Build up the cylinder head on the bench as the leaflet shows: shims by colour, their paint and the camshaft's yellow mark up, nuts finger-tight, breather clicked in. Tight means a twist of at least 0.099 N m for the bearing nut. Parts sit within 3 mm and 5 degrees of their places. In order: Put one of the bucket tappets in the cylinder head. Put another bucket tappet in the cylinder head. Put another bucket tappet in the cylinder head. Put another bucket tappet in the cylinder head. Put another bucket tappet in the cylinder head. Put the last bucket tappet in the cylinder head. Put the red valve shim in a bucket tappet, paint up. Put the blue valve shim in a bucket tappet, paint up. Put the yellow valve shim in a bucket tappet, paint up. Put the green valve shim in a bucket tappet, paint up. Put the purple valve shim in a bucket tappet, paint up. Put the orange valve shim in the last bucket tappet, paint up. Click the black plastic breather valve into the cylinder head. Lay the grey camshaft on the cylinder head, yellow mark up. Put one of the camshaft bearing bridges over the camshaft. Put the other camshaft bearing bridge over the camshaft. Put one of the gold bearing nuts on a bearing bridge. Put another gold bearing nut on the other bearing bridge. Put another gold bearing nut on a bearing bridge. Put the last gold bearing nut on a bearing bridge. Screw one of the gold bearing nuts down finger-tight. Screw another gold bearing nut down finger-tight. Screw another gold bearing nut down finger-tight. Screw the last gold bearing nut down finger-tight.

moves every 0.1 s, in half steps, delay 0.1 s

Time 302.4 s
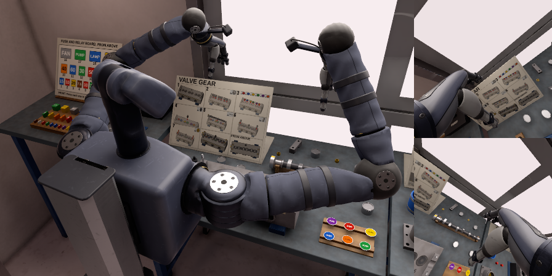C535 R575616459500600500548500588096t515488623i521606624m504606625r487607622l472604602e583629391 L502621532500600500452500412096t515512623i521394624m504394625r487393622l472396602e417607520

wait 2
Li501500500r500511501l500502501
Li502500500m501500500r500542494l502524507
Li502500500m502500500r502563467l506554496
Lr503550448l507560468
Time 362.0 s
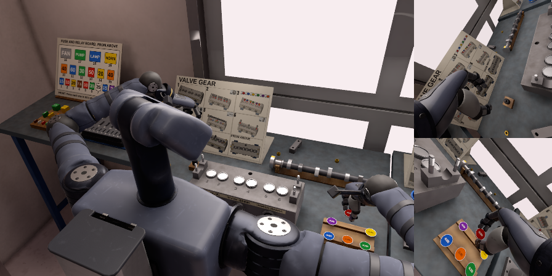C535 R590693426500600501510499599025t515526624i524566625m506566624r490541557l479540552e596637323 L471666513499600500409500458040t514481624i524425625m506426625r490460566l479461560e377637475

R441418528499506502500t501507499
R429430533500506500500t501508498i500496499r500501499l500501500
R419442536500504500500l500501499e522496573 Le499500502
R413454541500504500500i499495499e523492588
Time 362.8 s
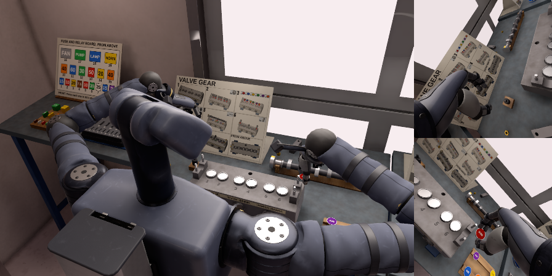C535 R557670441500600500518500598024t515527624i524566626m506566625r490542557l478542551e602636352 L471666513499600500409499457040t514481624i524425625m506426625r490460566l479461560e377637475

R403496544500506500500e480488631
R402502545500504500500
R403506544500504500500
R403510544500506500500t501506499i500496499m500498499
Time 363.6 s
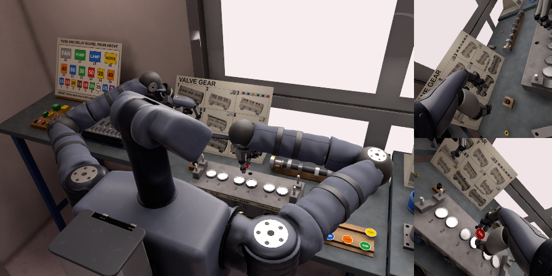C535 R514673460500600500525500597025t515526624i524566626m506566625r490542557l478542552e586634405 L471666513499600500410499457040t514481624i524425625m506426625r490460566l479461560e377637476

R407528542
R411530540502504501500t501507499i499496499m499498499
R427528532t501506499
R447526522500502500500
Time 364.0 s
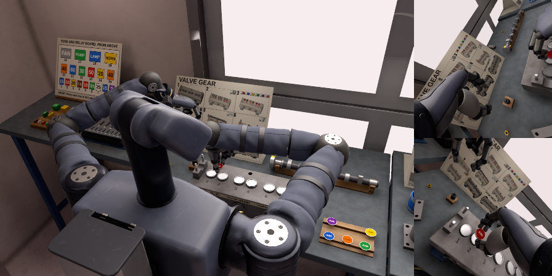C535 R494679469500600500529500596024t516527624i524566625m506566624r490542558l479541552e567635422 L471666514499600500410499457040t514481624i524425625m506426625r490460566l479461560e377637476

R471516511t501507499
Rt501506499r499500499l500501499
Rt500505499m501499500r499500500
Rl500500501
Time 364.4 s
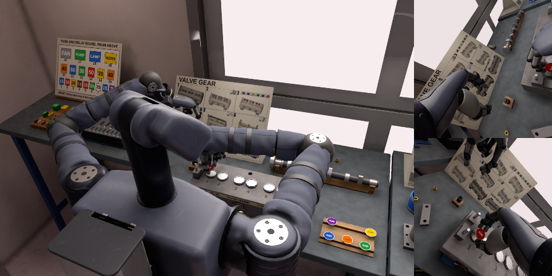C535 R489682471500600499530500596024t516527624i524566625m506565624r490542557l478541552e560637427 L471666513499600500409500457040t514481624i524425625m506426625r490460566l479461560e377637476

Rr500500501
Ri500496499m500499500
R502504501
R502510501502500501500
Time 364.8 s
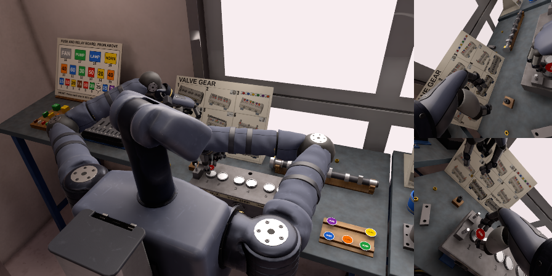C535 R489682471500600500530500596025t515527624i524566625m506566625r490542558l478541553e560637427 L471666513500600500409500457040t514481624i524425625m506426625r490460566l479461560e377637476

R503514500
R503514500
R502510501
R500506500
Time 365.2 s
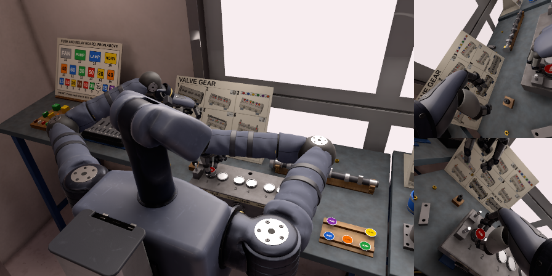C535 R490685472500600500530500596024t515527624i525566625m506566625r490542558l478541553e561639427 L471666513499600500409500457040t514481624i524425625m506426625r490460566l479461560e377637476

R500504500t501502500i499498500
R500504500t500499500i500499500m500499500
Rt500499500i500501500m500502500
Rt500498500i500503500m500504500
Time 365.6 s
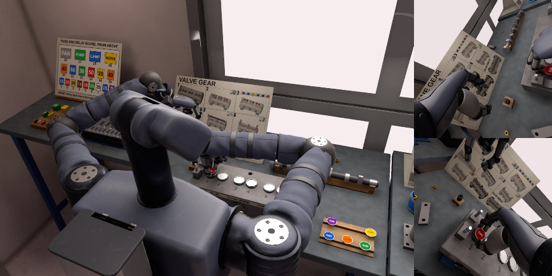C535 R490686472500600500530500596026t515525624i524566626m506566625r490542558l478541553e561640427 L471666513499600500409500457040t514481624i524425625m506426625r490460566l479461560e377637475

Rt500497500i500504500m500505500
Rt500498500i500504500r500499502l500499501
Rr500500502l500499504
Rr500500502
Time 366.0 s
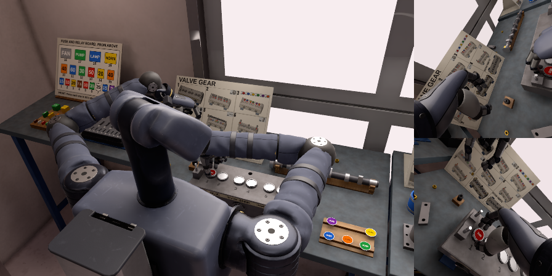C535 R490686472500600500530500596033t515523624i524571626m506571625r490542559l478540554e561640427 L471666513499600500409500457040t514481624i524425625m506426625r490460566l479461560e377637475

Ri499500500r500500502l501499504
R504488498r500500502
R511468496r500500502l501499502e512476494
R533452490r500500502
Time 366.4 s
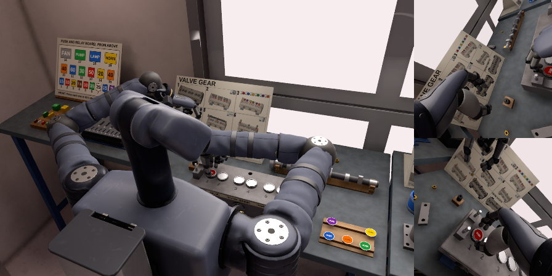C535 R490684472500600500530500596033t515523624i524571626m506571625r490542562l479539558e561639426 L471666514499600500409500457040t514481624i524425625m506426625r490460566l479461560e377637476

R562448482500498500500r500500502l500500501
R582456472500494500500
R592462465500494500500r500500501
R593468461500494500500r500499501e578488421
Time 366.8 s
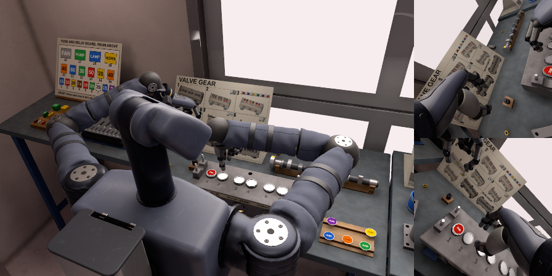C535 R504674467500600501527499596033t515523624i524571626m506571625r490542564l478539559e572634419 L471666513500600500409500457040t514481624i524425625m506426625r490460566l479461560e377637475

R592474460498494499500e578488411
R591478457498494499500r500499501e571494405
R592482452500496500500e565500396
R590488448500496500500
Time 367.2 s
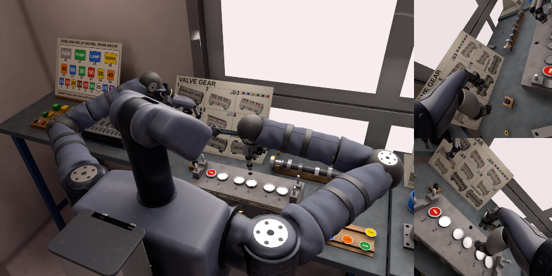C535 R524668458500600501523499597033t515523624i524571626m506571625r490540565l478539559e589632400 L471666514500600500409500457040t514481624i524425625m506426625r490460566l479461560e377637475

R590492446500494500500
R587498443498494499500
R586504440498494499500
R585510439
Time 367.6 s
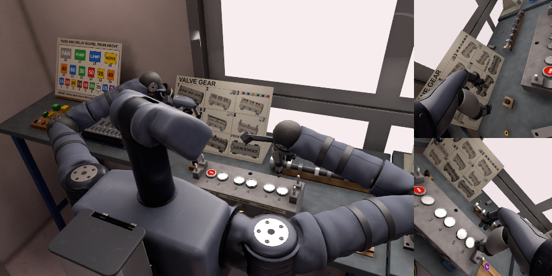C535 R544667446500600501519499598033t515523624i523571626m506571625r490540566l478539559e600634374 L471666513500600500409500457040t514481624i524425625m506426625r490460566l479461560e377637475

R582516437499496502500
R577524436499494502500
R573536435500494500500
R566548437500494500500
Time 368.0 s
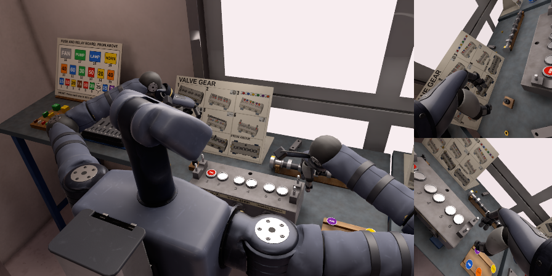C535 R561672433500600500515500599033t515523624i523571626m506571625r490540566l478539559e602637345 L471666513500600500409500457040t514481624i524425625m506426625r490460566l479461560e377637475

R558560441500494500500
R548574451500494500500
R535586461498496499500
R524586473498496499500
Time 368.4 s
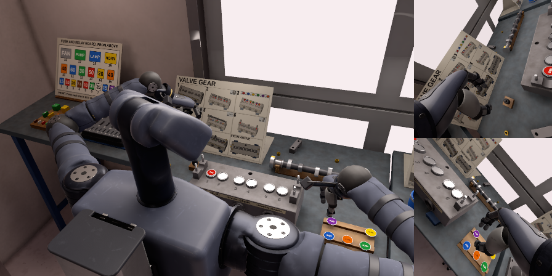C535 R573686421500600500510500599033t515523624i523571626m506571625r490540566l478539559e595636321 L471666513500600500409500457040t514481624i524425625m506426625r490460566l479461560e377637475

R511574486
R504548495
R501520498
R500504500
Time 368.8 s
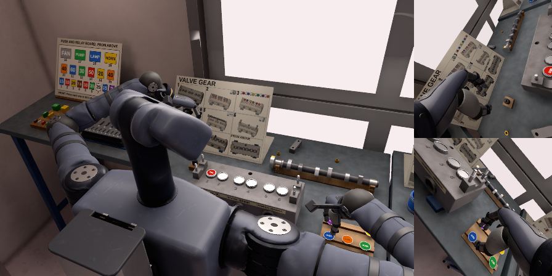C535 R575699418500600500509500600033t515523624i523571626m506571625r490540566l478539559e593635317 L471666513499600500410500457040t514481624i524425625m506426625r490460566l479461560e377637475

hold
hold
R500514500
R498528499
R498538499
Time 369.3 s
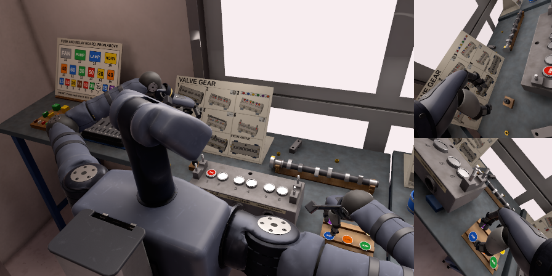C535 R575701418500600500509500600033t515523624i523571626m506571625r490540566l478539559e594635318 L471666513499600500409500457040t514481624i524425625m506426625r490460566l479461560e377637475

R498542499
R498536499500498500500
R500524500t500504500i500495500m500497500
R500514500t500505500i500494500m500496500
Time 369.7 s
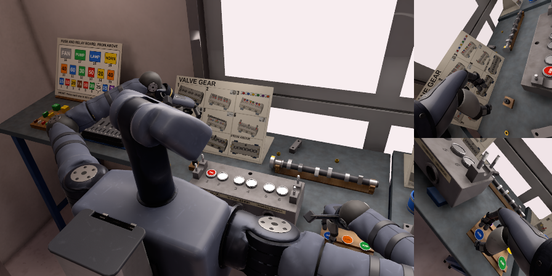C535 R575709418500600500508500600033t515523624i523571626m506571625r490540566l478539559e595637320 L471666513499600500409500457040t514481624i524425625m506426625r490460566l479461560e377637475

Ri500494499m500496500
R500500500t500501500m500496500
R500500500t500499500i500499500m500496500
Rt500504499i500498500m500499500
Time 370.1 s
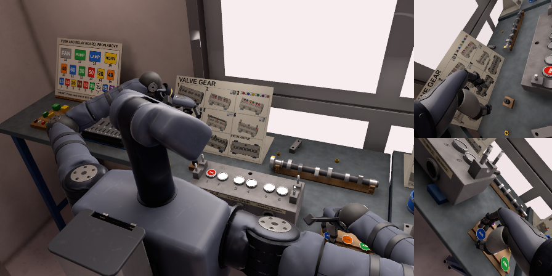C535 R575711418500600500508500600026t515526625i524566625m506567625r490540566l478539559e595637320 L471666513499600500409500457040t514481624i524425625m506426625r490460566l479461560e377637475

Rt501509498i500496499m500499499r500500497l501501498
Rt501508498m500500499
Rm500498499r500500497l501500497
Rt500505499i499495499m500497499r500500497l500500498
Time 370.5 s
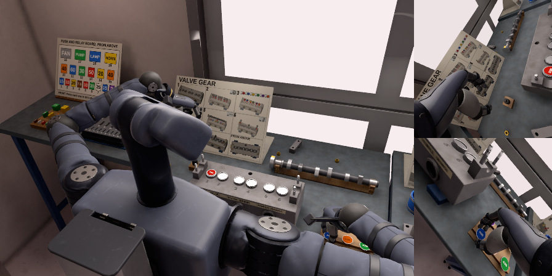C535 R575711418500600500508500600024t515527624i524566625m506567625r490540563l479540558e595637320 L471666513499600500409500457040t514481624i524425625m506426625r490460566l479461560e377637475

Rl500500498
R500496500t500506499r500501497l500500498
R500478500l500501498
R497456500r500501498l500501498
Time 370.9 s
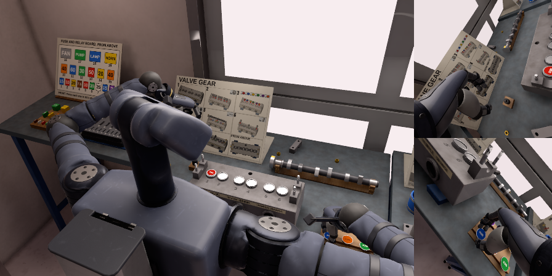C535 R575710418500600500508500600024t515527624i524566626m506567625r490541560l479540555e595637320 L471666513499600500409500457040t514481624i524425625m506426625r490460566l479461560e377637475

R495428504t501507499
R490408507m500497499r500501499l500501499
R480402513r500501499l500501499
R470404520500498500500t501508498r500501499
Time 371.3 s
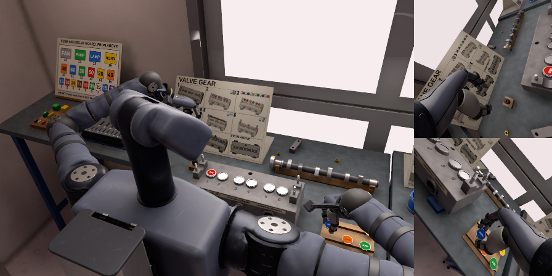C535 R574696419500600500508500600024t515527624i524565625m506567625r490542558l478541553e594635318 L471666513499600500409500457040t514481624i524425625m506426625r490460566l479461560e377637475

R458410528t501509498i499495499m500496499r500501498l500500499
R448418535l500500499
R435430541
R428440548500498500500
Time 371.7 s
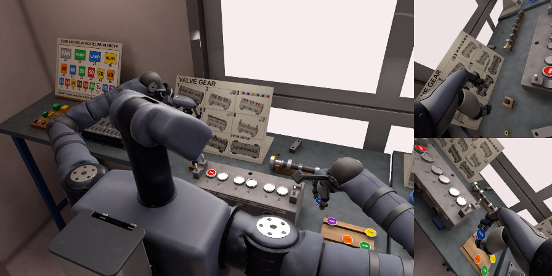C535 R565676424500600500507500600024t515527624i524565626m507566625r490543556l478541552e598637327 L471666513499600500409500457040t514481624i524425625m506426625r490460566l479461560e377637475

R421454553e523480624 Le499500502
R417466555e512468628
R414476555
R412486556499498502500
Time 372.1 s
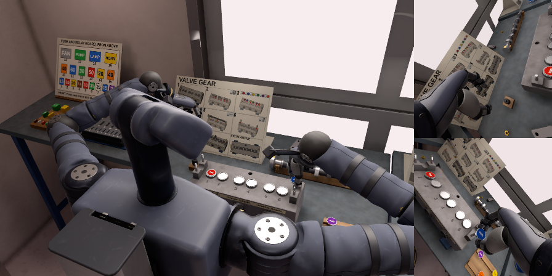C535 R549666435500600501507499600024t515527624i524565626m507566625r490543556l478542552e602634353 L471666513499600500409500457040t514481624i524425625m506426625r490460566l479461560e377637476

R412492558
R413502557
R412512556
R412518556502498501500
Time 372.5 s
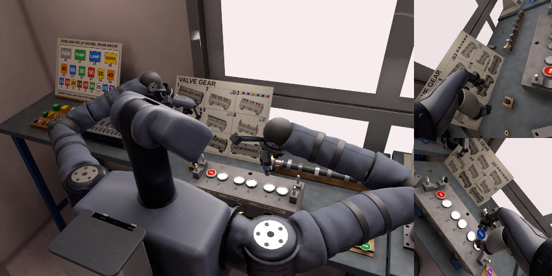C535 R530664447500600500506500600024t515527624i524565626m507566625r490543556l478542552e597631383 L471666513499600500409499457040t514481624i524425625m506426625r490460566l479461560e377638476

R414526555
R418532553
R422544549501498498500e438510581
R430552545
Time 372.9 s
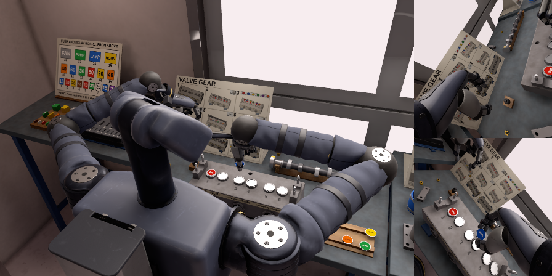C535 R511670459499600500505500600024t515527624i524565626m507566625r490543556l478542552e585633405 L471666513499600500410499457040t514481624i524425625m506426625r490460566l479461560e377638476

R449554534
R470550520
R490528507
R497510500
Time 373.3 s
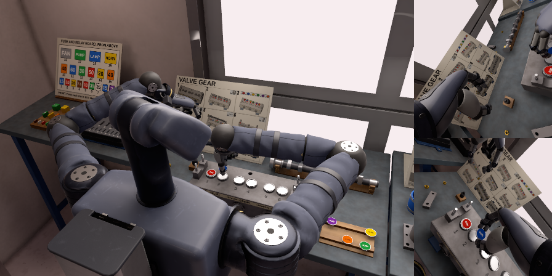C535 R499681467500600500504500600024t515527624i524565626m507566625r490543556l478542552e575637416 L471666514499600500409500457040t514481624i524425625m506426625r490460566l479461560e377637476

R501500498
hold
hold
hold
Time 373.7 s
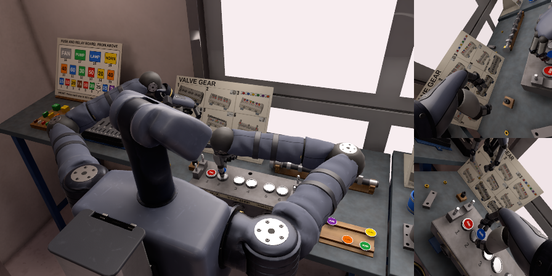C535 R499682467500600500504500600024t515527624i524565626m507566625r490543556l478542552e575638416 L471666513499600500409500457040t514481624i524425625m506426625r490460566l479461560e377637476

R500506500499500502500
R500514500
R500516500
R500514500
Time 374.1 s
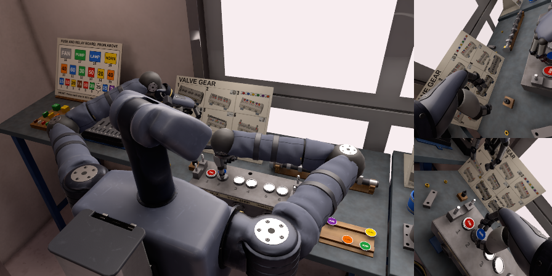C535 R499684467499600500504500600024t515527624i524565626m507566625r490543556l478542552e575639416 L471666513499600500409500457040t514481624i524425625m506426625r490460566l479461560e377637476

R500508500
R500506500t501506499i499496499m500497499l500500499
Rt500502500i500499500m500499500l500500499
R501504498t500499500i500501500m500501500l500500501
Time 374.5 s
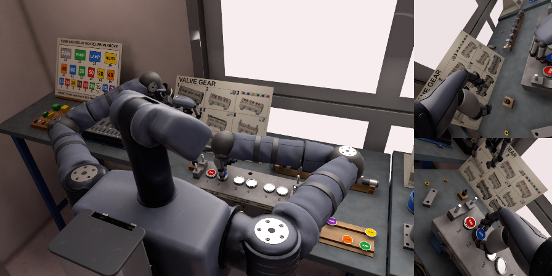C535 R499686467499600500504500600024t515527624i524565626m507566625r490543556l478542551e575641416 L471666513499600500409500457040t514481624i524425625m506426625r490460566l479461560e377637476

Rt500498500i500502500m500503500l500500501
Rt500497500i500504500m500504501
R500502500t500497500i500504500m500505501
hold
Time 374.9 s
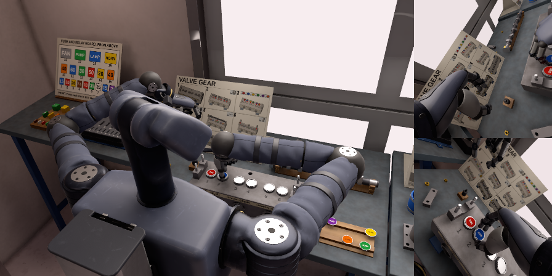C535 R499686467499600500504500600030t515524625i524569626m507568624r490543556l477542552e575641416 L471666513499600500409500457040t514481624i524425625m506426625r490460566l479461560e377637476

Ri500503500r500499501
Ri500501500r500497503l501498503
R501494498t500501500m500499500r500498507l501499503
R504472498l501499505
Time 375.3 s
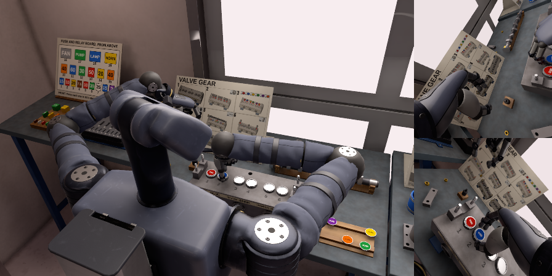C535 R499686467499600500504500600035t515522625i524572626m507572625r490541558l478540553e575641416 L471666513499600500409500457040t514481624i524425625m506426625r490460566l479461560e377637476

R512450494r500499504l501499504
R536438483500502500500r500500502l501499504e529462472 Le500502500
R562438469500504500500r500500502l500500502e545464451
R579450463500506500500e561474431
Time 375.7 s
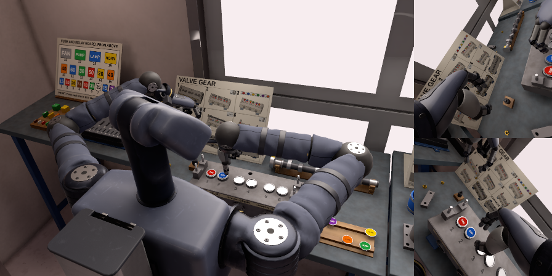C535 R504675465499600500505500600033t515523625i524571626m507571625r490540564l479539559e578636413 L471666514500600500410500457040t514481624i524425625m506426625r490460566l479461560e377638476

R590468458500506500500r500500502l500500501e561486418
R594480457500504500500e561496405
R594484457499504502500e553500399
R594492457497506500500e549504394 Le498494499
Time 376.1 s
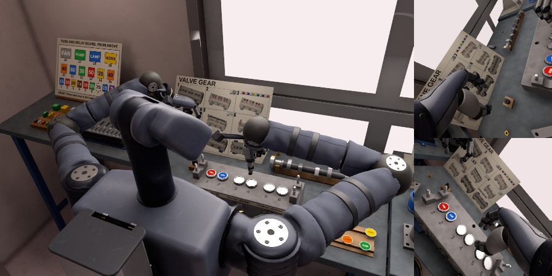C535 R524669456499600501509500600033t515523625i524571626m507571625r490540566l479539560e591633396 L471666514500600500409500457040t514481624i524425625m506426625r490460566l479461560e377638476

R596496458498506499500e542510391
R596500458e532510386 L500498500
R594506457500504500500e522510383
R594510457500506500500e514506380
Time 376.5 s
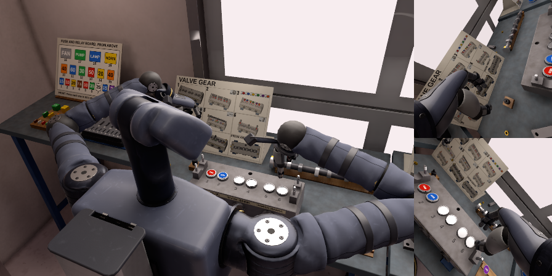C535 R545668446499600500512500599033t515523625i524571626m507571625r490540566l479539560e601634372 L471666513500600500409500457040t514481624i524425625m506426625r490460566l479461560e377637475

R594512457500506500500
R594514457500506500500
R594518457500506500500
R594522457
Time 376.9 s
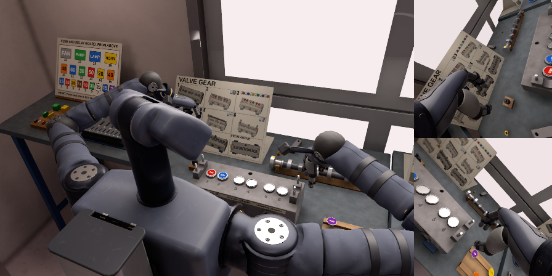C535 R565671437499600500517500599033t515523625i524571626m507571625r490540566l479539560e602636346 L471666513500600500409500457040t514481624i524425625m506426625r490460566l479461560e377637475

R591526457498504499500
R590532458498506499500
R589536460500506500500
R586544460500506500500
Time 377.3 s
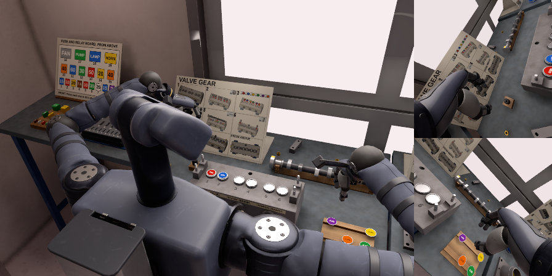C535 R585677428499600500520500598033t515523625i524571626m507571625r490540566l479539560e598636327 L471666513500600500409500457040t514481624i524425625m506426625r490460566l479461560e377637475

R581552461501506498500
R575562465501506498500
R563570470
R540568481500504500500
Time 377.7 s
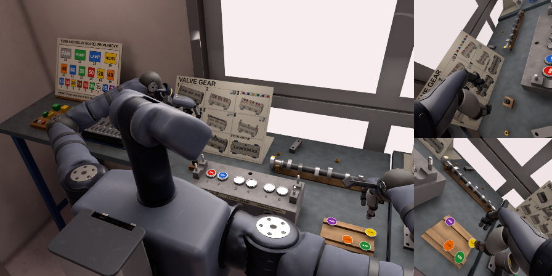C535 R602690420499600500524500597033t515523625i524571626m507571625r490540566l479539560e593635317 L471666513500600500409500457040t514481624i524425625m506426625r490460566l479461560e377637475

R520556490
R508532496
hold
hold
